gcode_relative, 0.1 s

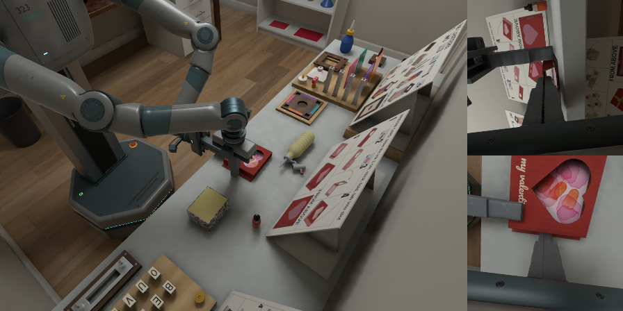R 763 11 14, 0 0 -100, 100 -9 0, 0. L 717 61 23, 100 -7 0, 0 -3 -100, 1. Base. Camera 1051 -450 778, -33 53 -78, 86 51 -2

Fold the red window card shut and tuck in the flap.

T2 G91 G1 X-0.1 Y-0.3 Z-0.9 A0.5 B-0.1 C-0.2 S0.3
